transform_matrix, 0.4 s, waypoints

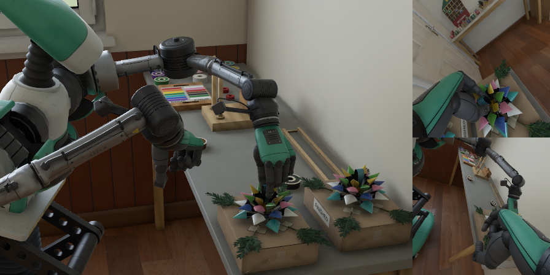R 415 -229 254, -8 8 -99, 25 97 6, 13, tips 17 27 106, 17 66 108, 6 44 74, -10 40 66, -22 39 59. L 598 -39 135, 0 -1 -100, -38 93 -1, 7, tips 15 -31 124, 15 -62 125, 6 -44 70, -10 -41 63, -21 -39 57. Base. Camera 582 -1165 774, -9 90 -42, 99 10 0
right matrix: -0.966 0.249 -0.076 0.415 0.242 0.967 0.082 -0.229 0.094 0.061 -0.994 0.254; gripper: 0.013; thumb: 0.017 0.027 0.106; index: 0.017 0.066 0.108; middle: 0.006 0.044 0.074; ring: -0.010 0.040 0.066; little: -0.022 0.039 0.059
left matrix: -0.926 -0.378 -0.004 0.598 -0.377 0.926 -0.009 -0.039 0.007 -0.006 -1.000 0.135; gripper: 0.007; thumb: 0.015 -0.031 0.124; index: 0.015 -0.062 0.125; middle: 0.006 -0.044 0.070; ring: -0.010 -0.041 0.063; little: -0.021 -0.039 0.057
base: 0.000 0.000 0.000

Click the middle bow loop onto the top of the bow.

right matrix: -0.966 0.249 -0.074 0.415 0.242 0.967 0.082 -0.229 0.092 0.061 -0.994 0.254; thumb: 0.017 0.028 0.107; little: -0.021 0.039 0.059
left matrix: -0.929 -0.370 -0.002 0.598 -0.370 0.929 0.003 -0.039 0.000 0.004 -1.000 0.134; gripper: 0.013; thumb: 0.015 -0.026 0.124; index: 0.014 -0.066 0.126; middle: 0.006 -0.044 0.071
